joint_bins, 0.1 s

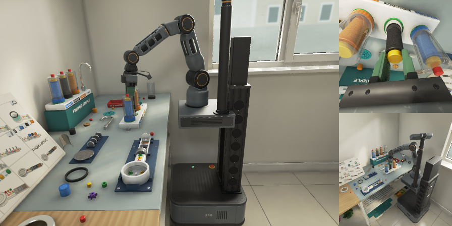R joints -26 10 112 0 49 1, 438 186 155, 13 7 -99, -43 90 0, 27. Torso joints 444. Base. Camera 166 1244 427, 5 -94 -35, -100 -4 -4

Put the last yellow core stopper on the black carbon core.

128 128 128 128 128 128 111 128 128 128 128
